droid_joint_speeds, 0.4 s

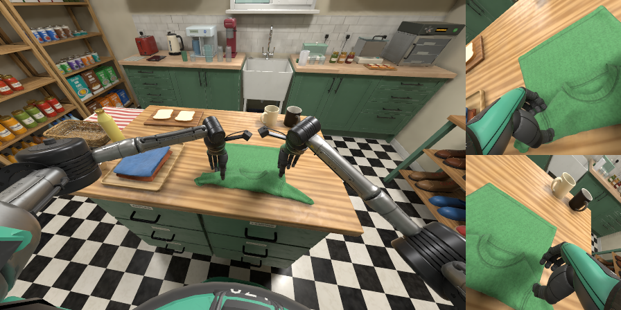R joints 44 28 -46 99 -148 95 -128, 495 -109 966, -26 3 -97, 96 -13 -26, 40, tips 15 19 124, 21 74 125, 4 74 126, -13 75 122, -28 76 110. L joints 68 38 -81 94 60 -81 69, 474 112 930, -41 -9 -91, -89 -19 42, 40, tips 15 -19 125, 21 -75 126, 4 -74 125, -13 -75 122, -28 -76 109. Torso joints 357. Base. Head 9 43. Camera 95 12 1417, 70 11 -70, 15 -99 0

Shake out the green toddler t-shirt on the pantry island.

[0.00, 0.00, 0.00, 0.00, 0.00, 0.00, 0.00, 0.58, 0.000, 0.000, 0.000, 0.000, 0.000, 0.000, 0.000, 0.000, 0.000, 0.000, 0.000, 0.000, 0.000, 0.000, 0.000, -0.01, 0.02, 0.00, 0.06, -0.01, -0.01, 0.04, 0.58, 0.000, 0.000, 0.000, 0.000, 0.000, 0.000, 0.000, 0.000, 0.000, 0.000, 0.000, 0.000, 0.000, 0.000, 0.000, 0.000, 0.000, 0.000, 0.000, 0.00, 0.00]
